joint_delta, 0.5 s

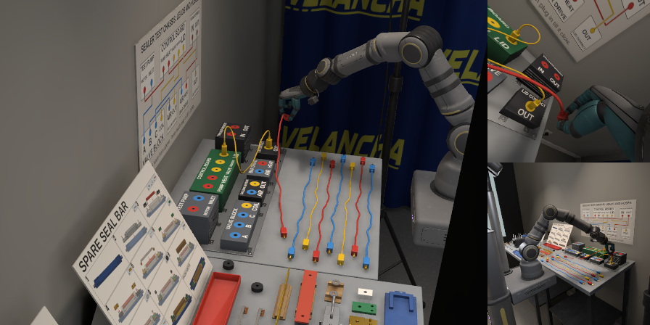R joints 9 30 -24 96 -132 -15 127, 560 -248 134, 9 -17 -98, 95 -28 13, 3, tips 12 27 104, 13 49 105, 5 38 53. Torso joints 574. Base. Camera 341 1757 969, 15 -88 -44, -98 -19 3

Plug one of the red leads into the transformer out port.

R572618529278570342689497t503524490i505477489m500500500 B500500500
